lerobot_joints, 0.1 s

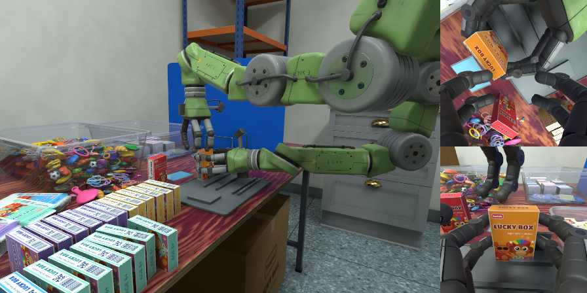R joints -34 -21 17 95 98 37 -26, 556 -34 61, 99 5 -14, 5 -100 2, 60, tips 18 -38 147, 18 39 147, -18 38 147, -18 -38 147. L joints -21 17 60 31 59 -148 48, 554 16 102, -6 4 -100, -84 54 7, 52, tips 18 34 133, 18 -34 133, -18 -34 134, -18 34 133. Torso joints 567. Base. Camera 98 622 269, 52 -83 -20, -85 -53 1
{"right_j1.pos": -33.7, "right_j2.pos": -20.6, "right_j3.pos": 16.9, "right_j4.pos": 95.1, "right_j5.pos": 98.0, "right_j6.pos": 37.3, "right_j7.pos": -26.3, "right_grip.pos": 48, "right_thumb_x.pos": 18.2, "right_thumb_y.pos": -37.8, "right_thumb_z.pos": 146.5, "right_index_x.pos": 18.4, "right_index_y.pos": 38.6, "right_index_z.pos": 146.7, "right_middle_x.pos": -18.4, "right_middle_y.pos": 38.0, "right_middle_z.pos": 146.6, "right_ring_x.pos": -18.4, "right_ring_y.pos": -38.4, "right_ring_z.pos": 146.7, "left_j1.pos": -21.3, "left_j2.pos": 17.4, "left_j3.pos": 59.9, "left_j4.pos": 31.4, "left_j5.pos": 59.1, "left_j6.pos": -147.6, "left_j7.pos": 48.2, "left_grip.pos": 42, "left_thumb_x.pos": 18.4, "left_thumb_y.pos": 34.0, "left_thumb_z.pos": 133.1, "left_index_x.pos": 18.4, "left_index_y.pos": -34.4, "left_index_z.pos": 133.2, "left_middle_x.pos": -18.4, "left_middle_y.pos": -34.3, "left_middle_z.pos": 133.6, "left_ring_x.pos": -18.4, "left_ring_y.pos": 33.7, "left_ring_z.pos": 133.1, "t1.pos": 566.6, "forward.pos": 0.0, "left.pos": 0.0, "turn_left.pos": 0.0}

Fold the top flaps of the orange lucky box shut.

{"right_j1.pos": -33.7, "right_j2.pos": -20.6, "right_j3.pos": 16.9, "right_j4.pos": 95.1, "right_j5.pos": 98.0, "right_j6.pos": 37.3, "right_j7.pos": -26.3, "right_grip.pos": 51, "right_thumb_x.pos": 18.2, "right_thumb_y.pos": -40.3, "right_thumb_z.pos": 146.5, "right_index_x.pos": 18.4, "right_index_y.pos": 41.1, "right_index_z.pos": 146.7, "right_middle_x.pos": -18.4, "right_middle_y.pos": 40.5, "right_middle_z.pos": 146.6, "right_ring_x.pos": -18.4, "right_ring_y.pos": -40.8, "right_ring_z.pos": 146.7, "left_j1.pos": -21.3, "left_j2.pos": 17.4, "left_j3.pos": 59.9, "left_j4.pos": 31.5, "left_j5.pos": 59.1, "left_j6.pos": -147.6, "left_j7.pos": 48.2, "left_grip.pos": 42, "left_thumb_x.pos": 18.4, "left_thumb_y.pos": 33.3, "left_thumb_z.pos": 133.9, "left_index_x.pos": 18.4, "left_index_y.pos": -34.7, "left_index_z.pos": 133.3, "left_middle_x.pos": -18.4, "left_middle_y.pos": -34.4, "left_middle_z.pos": 133.5, "left_ring_x.pos": -18.4, "left_ring_y.pos": 33.8, "left_ring_z.pos": 133.0, "t1.pos": 566.6, "forward.pos": -0.1, "left.pos": 0.0, "turn_left.pos": 0.0}
